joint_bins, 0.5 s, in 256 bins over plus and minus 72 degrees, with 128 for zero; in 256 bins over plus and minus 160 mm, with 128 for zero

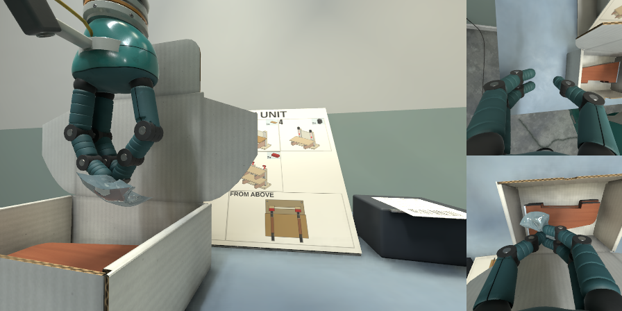R joints 138 16 -76 84 109 -90 12, 360 171 138, -1 -1 -100, 6 100 -1, 0, tips 0 -6 145, 12 6 146, -12 3 145. L joints 146 133 -99 115 -70 89 -79, 379 467 178, 30 -21 -93, -9 -98 19, 28, tips 0 23 146, 12 -22 147, -12 -22 147. Torso joints 375. Base. Camera 183 15 151, 99 17 1, 17 -99 0

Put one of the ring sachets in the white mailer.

128 127 128 126 128 128 127 0 128 129 128 128 128 128 128 126 127 128 128 128 128 128 128 128 56 128 128 128 128 128 128 128 128 128 128 128 128 128
